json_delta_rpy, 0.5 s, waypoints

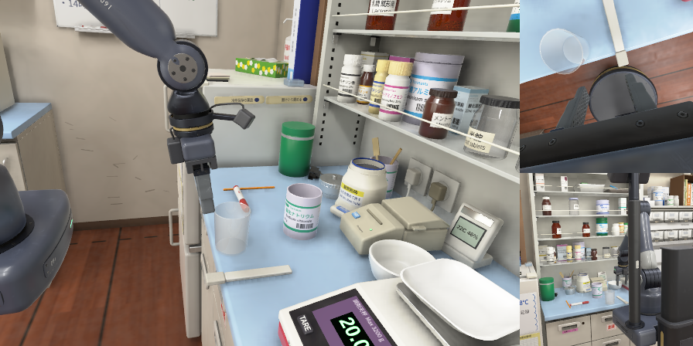R 422 -19 153, 15 0 -99, 0 -100 0, 54. Camera 355 -556 425, 27 89 -38, 96 -26 6

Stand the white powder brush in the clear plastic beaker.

{"arm": {"position": {"x": 14.7, "y": -40.1, "z": -98.9}, "rotation": {"roll": -0.3, "pitch": -1.5, "yaw": -0.2}}}
